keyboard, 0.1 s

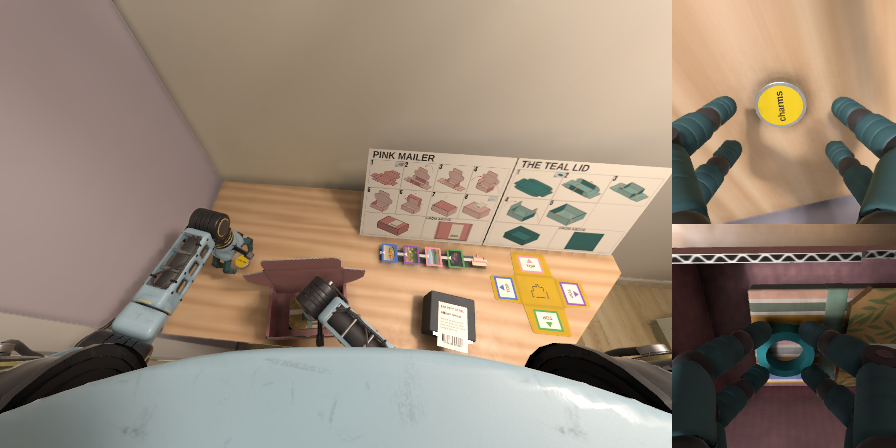R -39 737 138, 0 100 7, -100 0 -5, 18, tips 18 -16 131, 19 18 130, -19 21 131, -19 -19 131. L -310 722 297, -6 100 3, -46 0 -89, 65, tips 19 41 131, 19 -41 131, -19 -41 131, -19 41 131. Base. Head 0 60. Camera 775, 0 87 50, 100 0 0

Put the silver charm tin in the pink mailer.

R> x15 thumb 0 -4 1 index 0 6 2 middle 0 6 2 ring 0 -7 3 L> d1 f6 x6 thumb 0 -5 0 index 0 5 0 middle 0 5 0 ring 0 -6 0
